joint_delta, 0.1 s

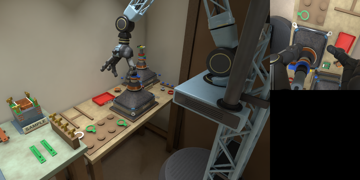R joints -3 19 24 123 6 38 5, 516 264 248, -6 19 -98, 96 28 -1, 63, tips 0 -44 176, 30 124 157, 0 42 178, -30 122 159. Torso joints 478. Camera -208 834 646, 64 -60 -48, -69 -73 -1

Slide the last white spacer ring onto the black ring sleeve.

R478539522466445524422501t500499500i500500501m500500500r500503497
